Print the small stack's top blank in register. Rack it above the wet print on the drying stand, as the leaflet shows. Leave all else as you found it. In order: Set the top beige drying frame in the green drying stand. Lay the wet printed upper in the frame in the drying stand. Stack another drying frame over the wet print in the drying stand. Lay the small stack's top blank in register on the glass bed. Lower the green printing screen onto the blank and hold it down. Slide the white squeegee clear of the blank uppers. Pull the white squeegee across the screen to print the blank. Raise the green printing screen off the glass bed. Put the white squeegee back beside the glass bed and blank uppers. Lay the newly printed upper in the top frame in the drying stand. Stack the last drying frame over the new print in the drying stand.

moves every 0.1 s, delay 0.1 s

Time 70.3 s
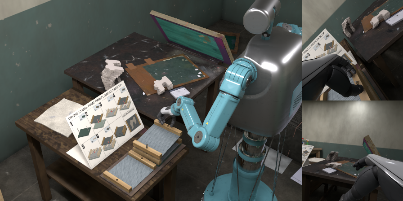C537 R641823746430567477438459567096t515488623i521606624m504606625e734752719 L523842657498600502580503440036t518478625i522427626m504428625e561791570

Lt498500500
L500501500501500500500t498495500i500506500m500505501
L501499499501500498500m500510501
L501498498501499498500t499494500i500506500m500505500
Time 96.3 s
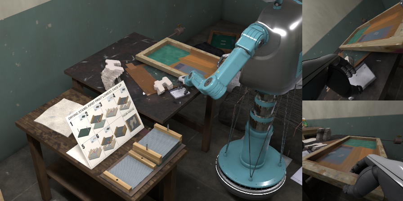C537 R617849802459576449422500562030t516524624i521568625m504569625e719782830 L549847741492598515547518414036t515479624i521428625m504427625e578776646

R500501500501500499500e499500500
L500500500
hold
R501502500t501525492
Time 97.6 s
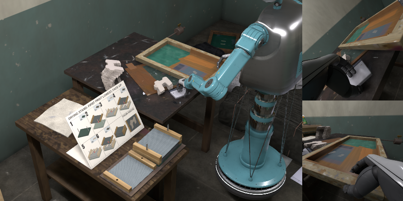C537 R617849802460577451422500562029t516524624i521568625m504569625e718782830 L549852741491598516547518414037t515479624i521428625m504427625e579778648

L510502492
L512502489
L513502489i500501500
L512502490m500502500
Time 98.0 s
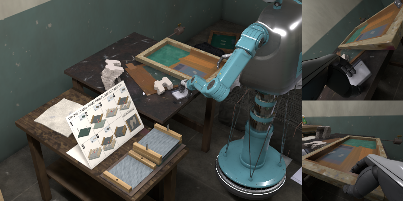C537 R617849802460577451422500562029t516524624i521568625m504569625e718782830 L553852737491598516547518414037t515479624i521427625m504426625e582778644

L512502490e505496492
L513502490e505496492
L513502489
L512502489
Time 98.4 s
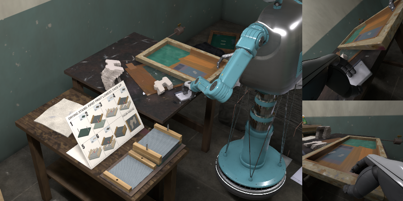C537 R617849802460577451422500562029t516524624i521568625m504569625e718782830 L558852733491598516547518414037t515479624i521428625m504427625e585777640

L512502490m501502501
L512502491
L510502492
L506503494m500503500
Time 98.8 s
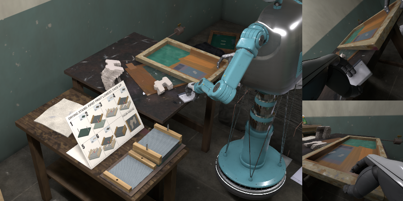C537 R617849802460577451422500562029t516524624i521568625m504569625e718782830 L563852730491598516547519414037t515479625i521428625m505426626e588776637

hold
hold
Rt500524492 Lm500504499
hold
L501500499501499500500
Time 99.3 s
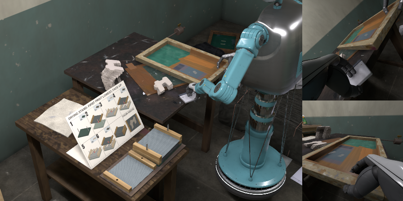C537 R617849802460577451422500562029t516524624i521568625m504569625e718782830 L563852729491598516547519414036t515479625i521428625m504428626e589776637

L502497499504499502500
L503496499509500505500
L502500499512500507500m500498500
L502503497514500508500
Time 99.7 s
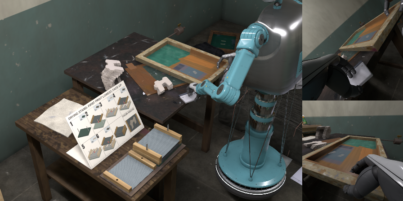C537 R617849802460577451422500562029t515524624i521568625m504569625e718782830 L564851729486596525546528416035t515479625i521428625m504430625e598779634

L502505496515500509500
L502506495515500509500
L502506496515500509500
L501505497516500509500
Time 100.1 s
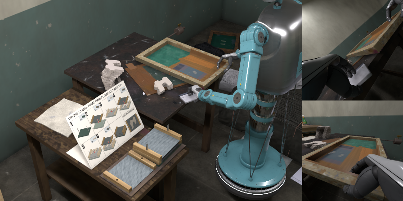C537 R617849802460577451422500562029t515524624i521568625m504569625e718782830 L564852728475586545541551425036t515479625i521428625m504428625e621789638

L501505498516500509500
L500505500515499509500
L498505502515499509500
L497505504516500508500
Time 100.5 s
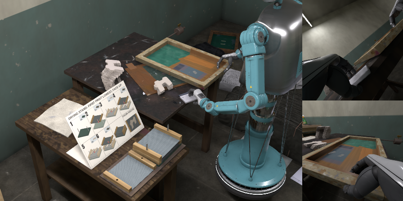C537 R617849802460577451422500562029t515524624i521568625m504569625e718782830 L564854728465570563534572439036t515479625i521428625m504428625e632797650

L497505504516500508500
L497504504513500508500
L498503503510500506500
L498502502506500503500
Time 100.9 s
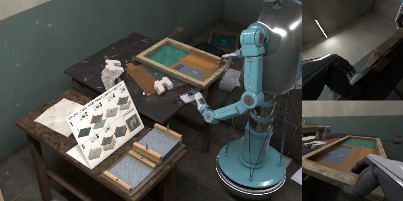C537 R617849802460577451422500562029t515524624i521568625m504569625e718782830 L562855730458551575524586456036t515479625i521428625m504428625e628802661

L499501501
hold
hold
hold
